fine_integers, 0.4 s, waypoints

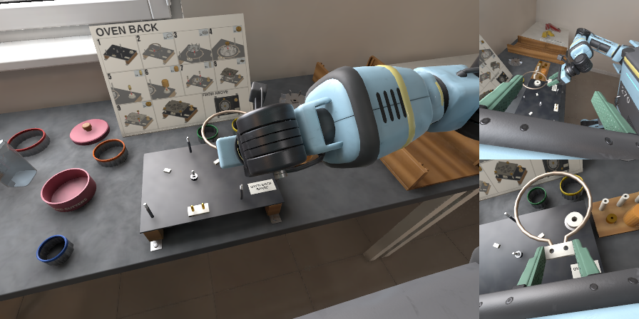R 510 -104 937, 63 0 -77, -1 -100 0, 43. L 499 208 1221, 0 -95 -33, -100 0 0, 110. Base. Head -14 49. Camera 198 -19 1286, 64 -16 -75, -25 -97 0
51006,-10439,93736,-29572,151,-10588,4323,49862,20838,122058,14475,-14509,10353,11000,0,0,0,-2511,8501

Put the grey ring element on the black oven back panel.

43520,-1174,92732,-29542,15,-10559,3326,49851,20845,121997,14479,-14505,10354,11000,6,6,1,-2515,8498
